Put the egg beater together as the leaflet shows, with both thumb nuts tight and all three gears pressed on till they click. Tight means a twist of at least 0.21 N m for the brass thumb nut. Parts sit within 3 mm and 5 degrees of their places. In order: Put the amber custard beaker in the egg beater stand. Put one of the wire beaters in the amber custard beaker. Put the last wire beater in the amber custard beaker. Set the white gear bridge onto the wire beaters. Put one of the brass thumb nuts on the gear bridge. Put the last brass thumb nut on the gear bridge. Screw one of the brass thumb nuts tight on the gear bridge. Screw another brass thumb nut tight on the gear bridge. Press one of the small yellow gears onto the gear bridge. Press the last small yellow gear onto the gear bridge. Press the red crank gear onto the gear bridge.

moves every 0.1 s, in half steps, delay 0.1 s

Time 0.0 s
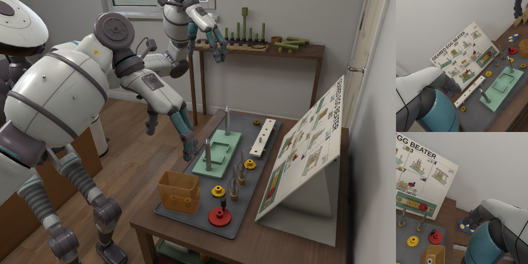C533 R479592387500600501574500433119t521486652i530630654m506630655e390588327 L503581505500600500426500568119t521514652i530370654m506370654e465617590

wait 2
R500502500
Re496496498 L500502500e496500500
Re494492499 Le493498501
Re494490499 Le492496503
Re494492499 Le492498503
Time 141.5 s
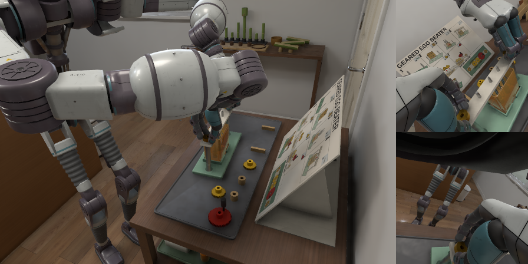C533 R501614423498600505439494579017t521538652i534575654m509575654e417555375 L521616473503600496434505575018t522462653i533423654m509426654e510547609

R500500500500510500500t503530489i497483494m499485493 L500500500500508500500
R500498500500524500500e479498483 L500498500500520500500
R498498499500534500500 L500500500500530500500
R498498499500538500500 L500500500500532500500
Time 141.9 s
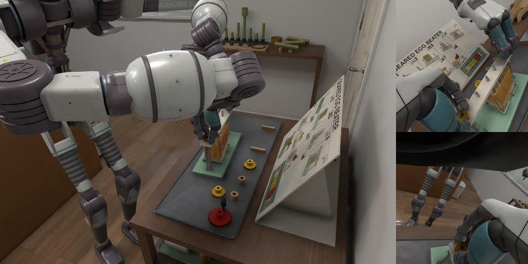C533 R502614423498600505448495585015t521539652i535574654m508574653e415555373 L521616473503600496441505581016t523462653i534424654m508426654e509546610

R500500500501538498500 L500500500500532500500t500478493
R500500500501538498500e460504472 L500500500500532500500
R500500500503538499500 L500500500499534502500t499478493
R500500500503538499500 L500500500499534502500
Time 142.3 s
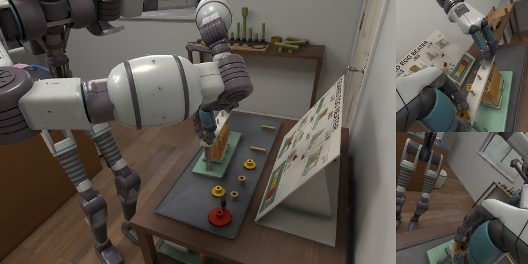C533 R502614423499600505473495596015t521539652i535574654m508574653e408556368 L521616473503600496462505592016t523462653i534424654m508427654e508545612

R500500500501538498500 L500500500499532502500t499477492m500511495
R499498502501538498500e459498474 L500500500500532500500t500474490i498512495m500513494
R497498501503538499500 L500500500500532500500t499477492i498510496m500511495
R500500500502538501500 L500500500500532500500t499474491i498512496m500513494
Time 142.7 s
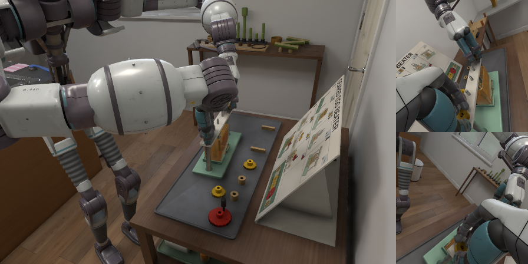C533 R501614423501600505501495600015t522539652i535574654m508574653e400557363 L522616473501600495485505599015t523461653i534425654m508426654e508544613

R500500500500538500500 L500498500500532500500t500471489i498513495m500514493
R499500502501538498500e459492478 L501498498499534502500t500473490i498512496m500514494
R497500501501538498500 L500498500499534502500t499477492i498510497m500512495
R500498500501538498500 L500498500500532500500t499474491i498511496m499513494
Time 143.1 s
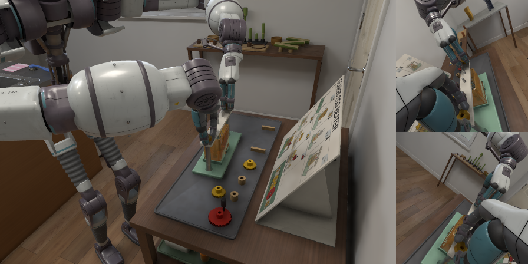C533 R501614423502600505529495596015t521539652i535574654m508574653e392556358 L522616473500600495509505599016t522461653i534425654m509426654e509545611

R499498502501538498500 L498500499500532500500t500471489i498513495m499515493
R499500502501538498500 L500500500500534500500t499474491i498512496m499513494
R500500500501538498500e472478484 L500498500502534501500t500471489i497512496m499515493e516504476
R500500500501538498500 L500498500502532501500t500469488i497513495m499516492
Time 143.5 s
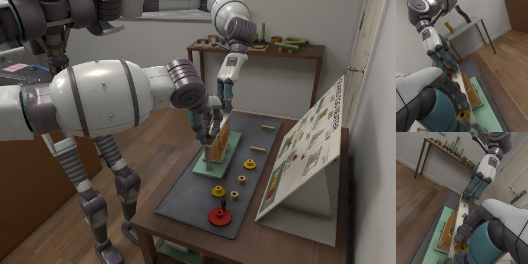C533 R501614423503600505554495584015t521538652i535573654m508574653e385554355 L522616473499600495533505594015t522461653i534425654m509426654e511546608

R500500500501538498500 L500500500500532500500
R500498500501538498500 L500500500500532500500t500470488
R500500500500538500500 L500498500502532501500t499473490i498512496m499514493
R500500500500538500500e487472494 L500498500502532501500t499471489m499515493
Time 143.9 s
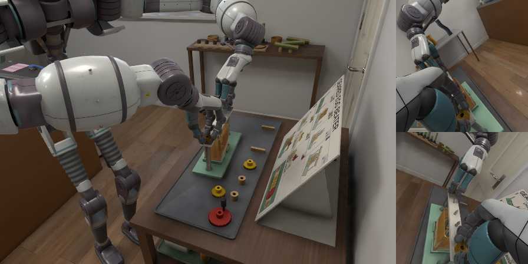C533 R501614423504600504578494563015t520538652i535573654m508574653e380548352 L522616473498600495557505582015t522461653i534425654m509426654e515548601

R500498500500538500500 L500500500502534501500t499473490
R498500499501538498500 L500498500500534500500t499471490
R498500499501538498500t507530489m500485494 L500500500502532501500t499473490
R500500500498540499500 L500500500503532499500t498478492i498509497m500512494
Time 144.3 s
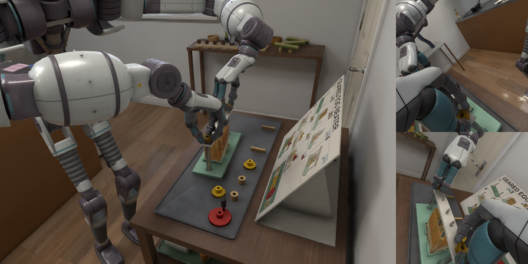C533 R501614423505600503590494543015t518539652i535573654m508575654e378544351 L522616473496600496573506568015t522461653i534425654m508426654e517550596

R501500498498540499500 L498498499503532499500t498480493
R501500498500540500500e504510502 L500498500500532500500t498478492
R501500498500540500500 L500500500500534500500t498479493e515502463
R501500498500540500500t510530489i496485494m499483492 L500500500502534501500t499476492i498510497m499513494
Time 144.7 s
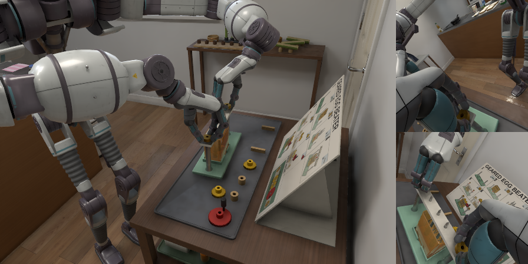C533 R501614423506600502599494516015t517539652i535572654m509576655e378546351 L522617472496600497587505549016t522461653i534425654m509426654e520553590

R499500497500540500500 L500498500503534499500t499473490i498512496m499515493
R499500497499540502500t514530489 L500500500503532499500t499470488i497514495m499516492
R499500497497540501500 L500500500500532500500
R500500496497540501500t516530489m498480491e528510511 L499500502500534500500t498471489
